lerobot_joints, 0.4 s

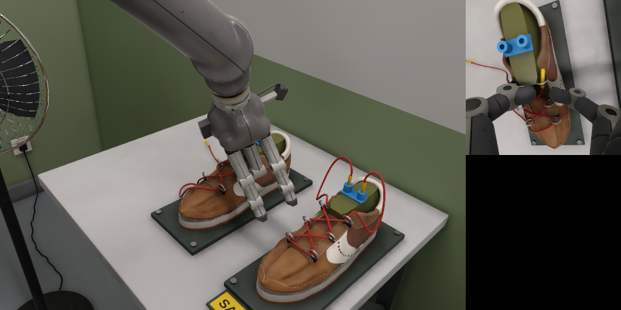R joints 10 24 -16 107 21 39 69, 636 -199 111, 38 2 -92, -54 -80 -24, 17, tips 0 -22 158, 30 125 157, 0 18 160, -30 125 157. Torso joints 684. Camera 36 -491 551, 74 40 -54, 48 -87 3
{"j1.pos": 10.4, "j2.pos": 23.7, "j3.pos": -16.0, "j4.pos": 107.3, "j5.pos": 21.0, "j6.pos": 38.6, "j7.pos": 68.6, "grip.pos": 11, "thumb_x.pos": 0.0, "thumb_y.pos": -22.3, "thumb_z.pos": 157.6, "index_x.pos": 30.3, "index_y.pos": 124.7, "index_z.pos": 156.8, "middle_x.pos": 0.0, "middle_y.pos": 18.3, "middle_z.pos": 160.4, "ring_x.pos": -30.3, "ring_y.pos": 125.2, "ring_z.pos": 156.6, "t1.pos": 683.9}

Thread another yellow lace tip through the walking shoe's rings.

{"j1.pos": 20.4, "j2.pos": 27.3, "j3.pos": -10.7, "j4.pos": 100.3, "j5.pos": 25.7, "j6.pos": 51.4, "j7.pos": 55.1, "grip.pos": 10, "thumb_x.pos": 0.0, "thumb_y.pos": -20.3, "thumb_z.pos": 158.3, "index_x.pos": 30.3, "index_y.pos": 125.0, "index_z.pos": 157.3, "middle_x.pos": 0.0, "middle_y.pos": 18.4, "middle_z.pos": 160.3, "ring_x.pos": -30.3, "ring_y.pos": 124.4, "ring_z.pos": 157.3, "t1.pos": 683.9}
